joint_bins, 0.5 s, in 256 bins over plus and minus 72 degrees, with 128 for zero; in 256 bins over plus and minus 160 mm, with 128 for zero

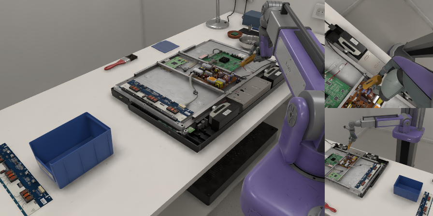R joints 49 93 131 3 -90 132, 501 -479 999, 67 -2 -75, -75 0 -67, 3, tips 15 29 122, 16 61 122, 7 33 70, -8 29 64, -18 31 57. Torso joints 689. Camera -45 626 1596, 57 -56 -59, -71 -70 -2

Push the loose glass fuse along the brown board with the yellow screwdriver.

128 128 130 128 128 128 0 128 128 128 128 128 128 128 128 128 128 128 128 128 128 128 128
